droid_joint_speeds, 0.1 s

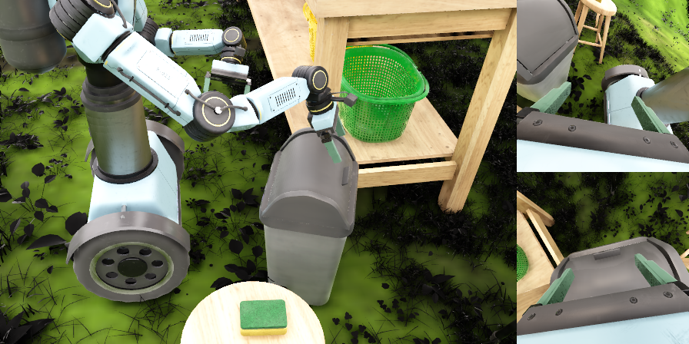R joints 45 21 -49 71 -157 77 56, 599 -218 546, 41 -16 -90, -35 -94 0, 110. L joints 6 14 -17 95 72 -93 109, 318 58 531, -24 -80 -55, -97 16 19, 110. Torso joints 50. Camera 222 -1238 1360, 12 75 -65, 99 -15 1

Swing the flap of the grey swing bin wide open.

[0.03, 0.03, -0.02, 0.05, 0.03, 0.04, 0.02, 0.00, 0.00, 0.00, 0.01, 0.03, 0.00, -0.02, 0.02, 0.00, -0.089]
